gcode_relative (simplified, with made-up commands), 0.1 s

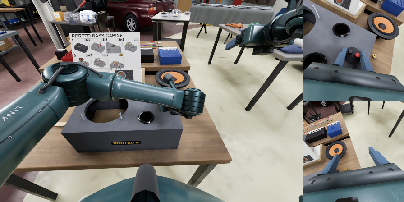R 550 -345 379, 82 -12 -56, -15 -99 -1, 90. L 497 -73 175, 73 21 -65, 29 -96 1, 41. Base. Head -2 43. Camera 111 -3 534, 74 -3 -68, -4 -100 0

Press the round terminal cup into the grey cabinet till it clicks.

T2 G91 G1 X0.0 Y0.3 Z-3.8
